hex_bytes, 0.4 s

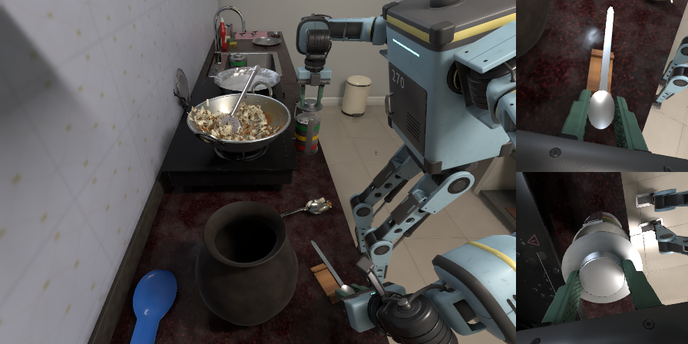R 188 446 968, 0 100 -1, 100 0 2, 49. L 190 588 315, -21 73 65, 95 0 31, 28. Base. Camera 1453, -1 62 78, 100 1 0

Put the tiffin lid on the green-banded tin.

8008008008008008009A48AA7F974D8057F77FFCC6800800800
